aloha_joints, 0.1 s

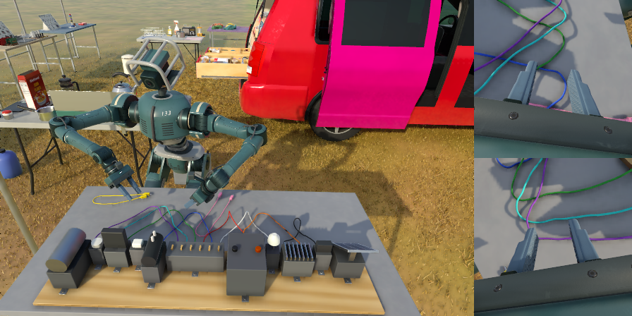R joints 92 30 -99 104 -85 42 -7, 456 47 110, 13 64 -76, 98 -20 -1, 42. L joints 102 72 -113 94 -45 72 -87, 428 295 104, -8 -65 -76, -99 13 0, 42. Torso joints 308. Base. Camera 1286 700 894, -83 -20 -52, -25 97 2
[1.784, 1.252, -1.968, 1.639, -0.789, 1.264, -1.523, 0.38, 1.608, 0.520, -1.727, 1.815, -1.490, 0.727, -0.117, 0.38, 0.308, 0.000, 0.000, 0.000]

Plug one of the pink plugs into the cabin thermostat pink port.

[1.780, 1.210, -1.981, 1.618, -0.776, 1.345, -1.645, 0.38, 1.582, 0.516, -1.708, 1.826, -1.435, 0.747, -0.230, 0.38, 0.312, 0.000, 0.000, 0.000]
